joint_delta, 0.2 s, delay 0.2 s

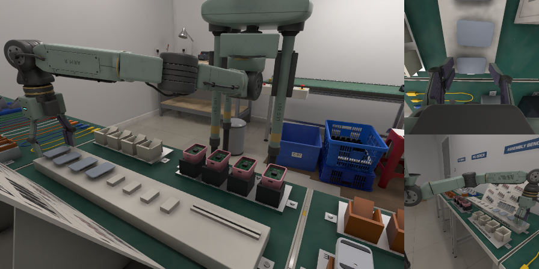R joints 14 102 90 64 79 96 24, 665 -460 29, 0 0 -100, 98 -21 0, 74. Torso joints 618. Base. Camera 1068 118 309, -87 -29 -39, -32 95 1

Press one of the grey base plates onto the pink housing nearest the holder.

R499497502503502496498500 B500500500
